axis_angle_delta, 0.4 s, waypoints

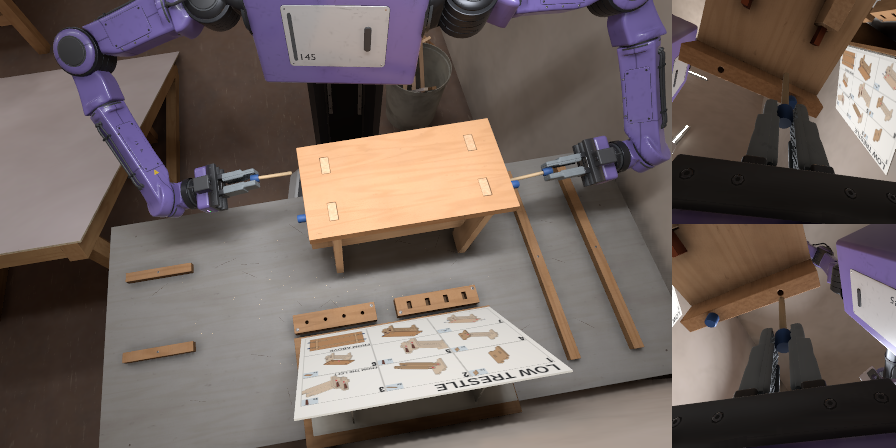R 352 -175 251, -17 96 21, -96 -21 17, 16. L 297 467 235, 25 -97 -4, 93 25 -27, 16. Base. Camera 775 63 1031, -39 -6 -92, -6 100 -4

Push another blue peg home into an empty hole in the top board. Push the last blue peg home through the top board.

right position: -0.2 0.4 0.0; rotation: 0.43 0.61 0.66 0.1; gripper: 0.0
left position: -7.8 -1.4 1.5; rotation: -0.96 -0.28 0.09 14.3; gripper: 0.0
base: 0.0 0.0 0.0
